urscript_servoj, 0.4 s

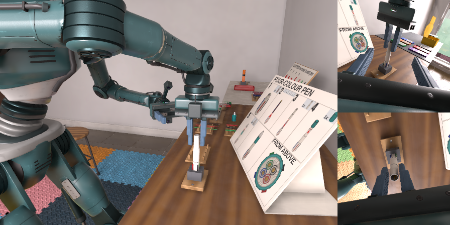R joints 92 -5 -106 70 -83 75 161, 463 87 122, 1 0 -100, 100 4 1, 22. L joints -26 42 0 119 -51 34 -93, 380 183 149, 61 -80 -2, -80 -61 0, 79. Torso joints 386. Base. Camera 569 -506 377, -29 92 -28, 96 30 -1
servoj([1.5994, -0.0791, -1.8529, 1.2185, -1.4541, 1.3131, 2.8101]) # right
rq_move(204) # right
servoj([-0.4471, 0.7263, -0.0010, 2.0828, -0.8899, 0.5873, -1.6281]) # left
rq_move(71) # left
set_torso([0.386])
set_base([0.000, 0.000, 0.0000])

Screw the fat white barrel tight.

servoj([1.5875, -0.0725, -1.8387, 1.2192, -1.4699, 1.3177, 2.3828]) # right
set_base([0.000, 0.000, -0.0001])
